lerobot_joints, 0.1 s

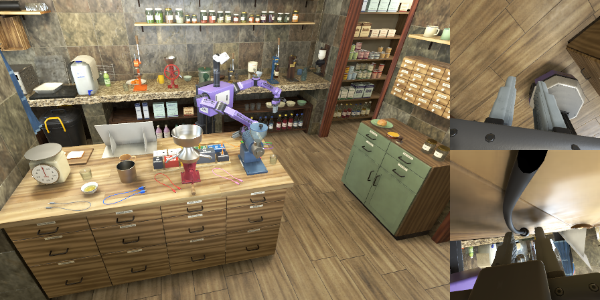R joints 100 8 48 69 69 148 132, 427 -168 20, -69 -48 -55, 57 -82 0, 28. L joints 131 81 48 104 -54 -103 -124, 465 441 79, 4 0 -100, 7 -100 0, 27. Torso joints 759. Base. Camera 1707 -1731 1128, -56 63 -53, 74 67 1
{"right_j1.pos": 99.8, "right_j2.pos": 8.5, "right_j3.pos": 47.8, "right_j4.pos": 68.9, "right_j5.pos": 69.5, "right_j6.pos": 148.4, "right_j7.pos": 132.1, "right_grip.pos": 30, "left_j1.pos": 130.6, "left_j2.pos": 81.4, "left_j3.pos": 48.2, "left_j4.pos": 103.9, "left_j5.pos": -53.8, "left_j6.pos": -102.5, "left_j7.pos": -124.0, "left_grip.pos": 29, "t1.pos": 758.9, "forward.pos": 0.0, "left.pos": 0.0, "turn_left.pos": 0.0}

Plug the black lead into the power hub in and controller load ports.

{"right_j1.pos": 99.3, "right_j2.pos": 8.8, "right_j3.pos": 48.0, "right_j4.pos": 69.1, "right_j5.pos": 69.3, "right_j6.pos": 147.9, "right_j7.pos": 132.7, "right_grip.pos": 30, "left_j1.pos": 130.6, "left_j2.pos": 81.4, "left_j3.pos": 48.2, "left_j4.pos": 103.9, "left_j5.pos": -53.8, "left_j6.pos": -102.5, "left_j7.pos": -124.0, "left_grip.pos": 29, "t1.pos": 758.9, "forward.pos": 0.0, "left.pos": 0.0, "turn_left.pos": 0.0}
